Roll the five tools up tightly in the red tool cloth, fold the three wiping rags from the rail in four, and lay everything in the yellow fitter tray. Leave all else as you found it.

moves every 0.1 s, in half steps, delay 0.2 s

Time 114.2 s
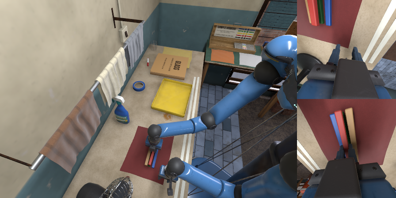C548 R507744354500600500404500529015e584690374 L519742313483599505594517472040e601704283

R513506495500498500500
R509506497
R508508497
R504508499
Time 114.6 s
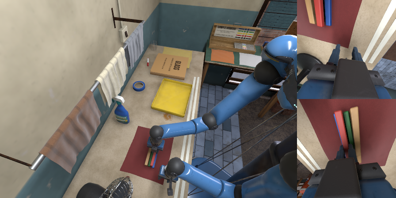C548 R509745353500600500404500528015e587691374 L519742313483599505594517472040e601704283

R502508499
R500508500
R500508500
R500504500
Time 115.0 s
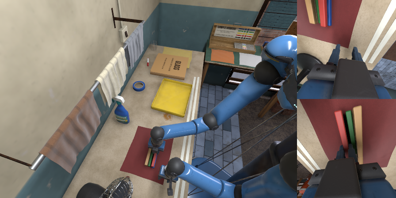C548 R510747353500600500404500528015e587692374 L519742313483599505594517472040e601704283

R502502499
R502502499
hold
hold
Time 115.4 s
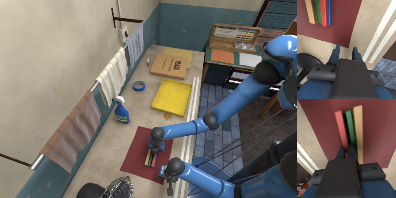C548 R510748353500600500404500528015e587692374 L519742313483599505594517472040e601704283

hold
R500500500500500500510
R500500500500500500508
hold
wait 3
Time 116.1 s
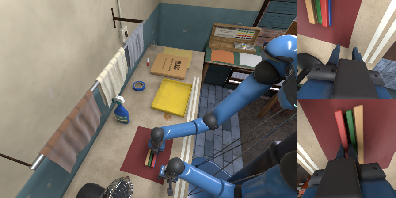C548 R510749353500600500404500528025e587692374 L519742313483599505594517472040e601704283

hold
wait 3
R501494502
R501486502
R500482500
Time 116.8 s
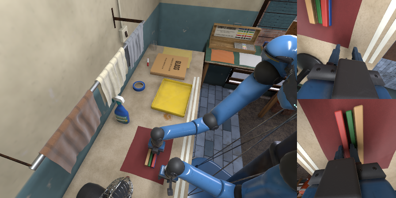C548 R510749353500600500404500528023e587692374 L519742313483599505594517472040e601704283

R500480500
R500480500
R500484500502500499514
R496492501
